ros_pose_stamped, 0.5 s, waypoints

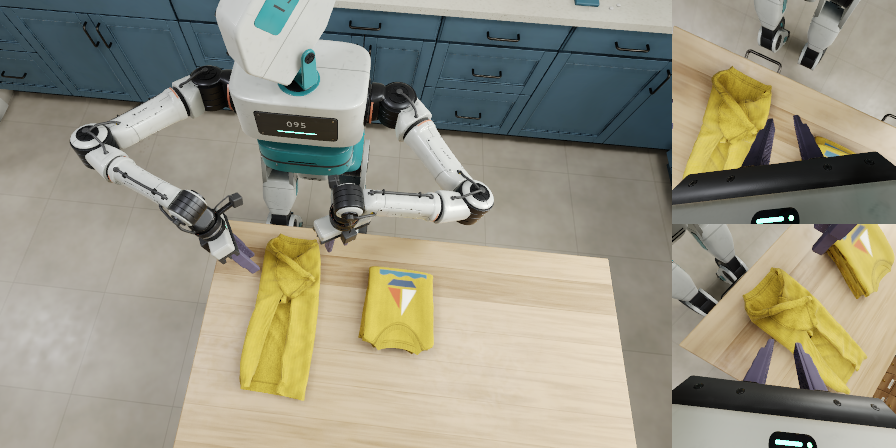R 448 -88 108, 11 37 -92, 82 49 29, 38. L 372 125 104, -1 -9 -100, -54 84 -8, 35. Base. Camera 771 170 1155, -40 -5 -92, -11 99 0
right_pose: {position: {x: 0.4483, y: -0.0882, z: 0.1083}, orientation: {x: -0.466, y: -0.863, z: -0.190, w: 0.042}}
right_gripper: {position: 0.0375}
left_pose: {position: {x: 0.3724, y: 0.1251, z: 0.1037}, orientation: {x: 0.280, y: -0.959, z: 0.045, w: 0.016}}
left_gripper: {position: 0.0355}
base: {forward: 0.0000, left: 0.0000, turn_left: 0.000}

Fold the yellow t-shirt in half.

right_pose: {position: {x: 0.4114, y: -0.0906, z: 0.1001}, orientation: {x: -0.312, y: -0.928, z: -0.200, w: 0.044}}
left_pose: {position: {x: 0.3690, y: 0.0984, z: 0.0898}, orientation: {x: 0.173, y: -0.984, z: 0.033, w: 0.008}}
base: {forward: -0.0001, left: 0.0000, turn_left: 0.000}
